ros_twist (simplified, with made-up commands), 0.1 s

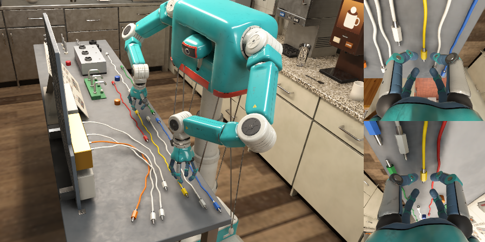R 234 -295 57, -3 -24 -97, 61 -78 17, 38, tips 0 -25 123, 25 0 123, 0 26 123, -25 0 123. L 307 278 64, 2 25 -97, -79 -59 -17, 37, tips 0 25 123, 26 0 123, 0 -25 123, -25 0 123. Base. Camera 837 1052 881, -46 -71 -52, -86 51 6

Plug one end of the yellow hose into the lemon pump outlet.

right_twist: {linear: {x: -0.004, y: 0.002, z: -0.093}, angular: {x: 0.00, y: 0.00, z: 0.00}}
right_gripper: {position: 0.038}
right_thumb: {thumb_x: 0.000, thumb_y: 0.000, thumb_z: 0.000}
right_index: {index_x: 0.000, index_y: 0.000, index_z: 0.000}
right_middle: {middle_x: 0.000, middle_y: 0.000, middle_z: 0.000}
right_ring: {ring_x: 0.000, ring_y: 0.000, ring_z: 0.000}
left_twist: {linear: {x: 0.000, y: 0.000, z: 0.000}, angular: {x: 0.00, y: 0.00, z: 0.00}}
left_gripper: {position: 0.036}
left_thumb: {thumb_x: 0.000, thumb_y: 0.000, thumb_z: 0.000}
left_index: {index_x: 0.000, index_y: 0.000, index_z: 0.000}
left_middle: {middle_x: 0.000, middle_y: 0.000, middle_z: 0.000}
left_ring: {ring_x: 0.000, ring_y: 0.000, ring_z: 0.000}
cmd_vel: {linear: {x: 0.000, y: 0.000}, angular: {z: 0.00}}
